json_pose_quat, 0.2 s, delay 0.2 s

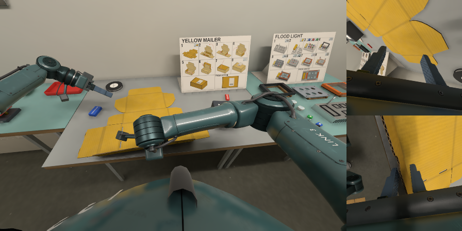R 356 83 845, 38 8 -92, 90 20 39, 24. L 573 334 913, 23 -68 -70, 65 64 -41, 70. Base. Head 3 46. Camera 110 4 1261, 70 3 -72, 5 -100 0
{"right": {"position": [0.356, 0.083, 0.845], "rotation": [0.127, 0.613, 0.764, 0.154], "gripper": 0.024}, "left": {"position": [0.573, 0.334, 0.913], "rotation": [0.235, 0.288, 0.875, -0.311], "gripper": 0.070}, "base": [0.000, 0.000, 0.000], "head": [0.050, 0.798]}

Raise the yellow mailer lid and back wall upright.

{"right": {"position": [0.361, 0.085, 0.830], "rotation": [0.130, 0.613, 0.764, 0.156], "gripper": 0.000}, "left": {"position": [0.584, 0.351, 0.916], "rotation": [0.314, 0.060, 0.829, -0.458]}, "head": [0.049, 0.798]}
